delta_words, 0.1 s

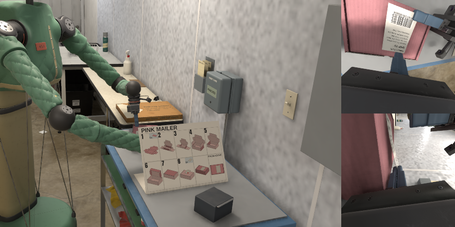R -41 793 1953, -5 0 100, -26 -96 -1, 0. L -146 759 1981, 15 98 -16, 5 -17 -98, 0. Base. Camera 893, 2 33 95, 100 -6 0

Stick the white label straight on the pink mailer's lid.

R right 0 open 1 L right 3 down 9 B500500500
